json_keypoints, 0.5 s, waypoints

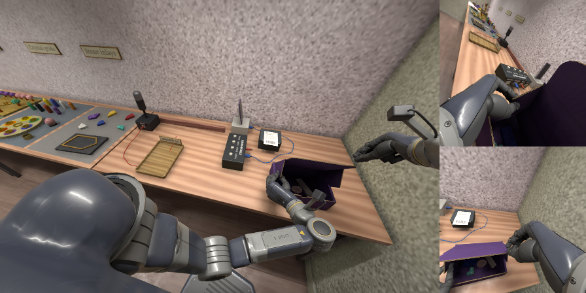R 549 -172 307, 14 29 -95, 97 -23 7, 0, tips 15 43 124, 24 53 125, 6 51 125, -10 40 62, -21 40 56. L 526 6 118, 94 15 -29, 17 -99 2, 0, tips 17 -39 125, 26 -51 126, 7 -52 125, -10 -43 56, -22 -42 51. Base. Head 30 44. Camera 104 39 626, 62 36 -70, 50 -87 0
{"right": {"points": [533.2, -207.4, 420.1, 539.7, -169.8, 305.9, 559.1, -174.4, 307.3], "thumb": [15.4, 42.8, 124.4], "index": [23.8, 52.9, 125.3], "middle": [6.3, 50.8, 125.4], "ring": [-10.1, 40.5, 62.1], "little": [-21.0, 39.5, 56.4]}, "left": {"points": [412.8, -12.1, 153.0, 527.6, -3.5, 117.8, 524.3, 16.2, 117.4], "thumb": [16.9, -39.2, 124.5], "index": [26.5, -50.7, 125.8], "middle": [7.5, -51.5, 124.8], "ring": [-9.8, -42.9, 55.8], "little": [-22.1, -42.0, 51.0]}, "base": [0.0, 0.0, 0.000], "head": [0.524, 0.772]}

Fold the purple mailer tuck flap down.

{"right": {"points": [516.0, -118.9, 433.2, 520.5, -101.8, 314.1, 540.2, -100.1, 316.7], "thumb": [15.4, 46.6, 123.4], "index": [23.5, 51.5, 124.9], "middle": [6.2, 48.6, 124.3], "ring": [-10.2, 41.5, 60.6], "little": [-21.1, 40.5, 55.0]}, "left": {"points": [412.8, -11.8, 152.7, 527.7, -3.5, 117.6, 524.4, 16.2, 117.3], "thumb": [20.3, -74.1, 106.3], "index": [18.2, -32.4, 117.4], "middle": [5.3, -40.6, 119.0], "ring": [-9.9, -43.1, 55.4], "little": [-21.8, -42.0, 51.2]}, "base": [-0.1, -0.1, 0.000]}
